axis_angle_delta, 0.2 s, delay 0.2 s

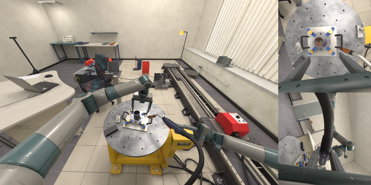R 481 -242 229, 14 97 19, 38 -23 90, 34. L 658 -13 216, 9 10 -99, -8 -99 -10, 111. Base. Head 0 35. Camera 144 -3 751, 81 0 -58, 0 -100 0

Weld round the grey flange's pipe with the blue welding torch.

right position: -3.1 1.7 -0.2; rotation: -0.33 -0.77 -0.54 3.8; gripper: 2.4
left position: 0.3 4.1 -6.2; rotation: -0.28 0.18 0.94 19.2
base: 0.0 0.0 0.0
